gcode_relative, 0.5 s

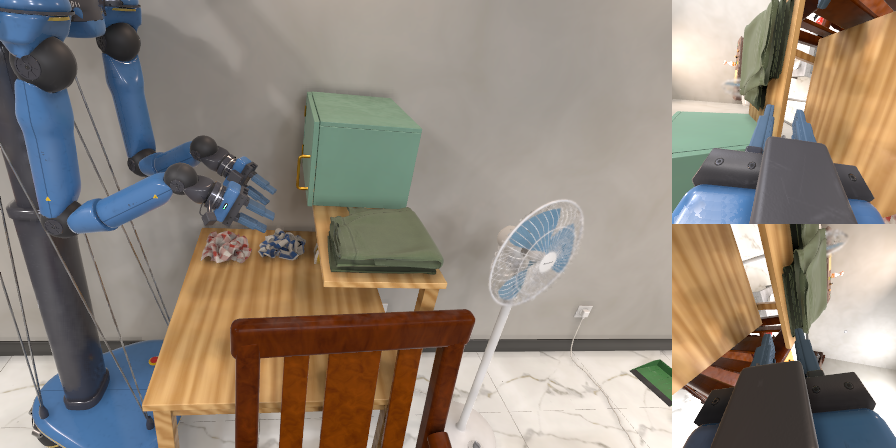R 538 -239 420, 89 1 -46, 46 0 89, 31. L 538 -85 420, 83 -34 -45, -47 0 -88, 29. Base. Camera 570 -1181 932, 14 87 -47, 99 -10 10

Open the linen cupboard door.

T1 G91 G1 X-0.1 Y0.3 Z0.3
T2 G91 G1 X0.0 Y0.3 Z-0.5
M100 (base) -0.7 1.0 0.0
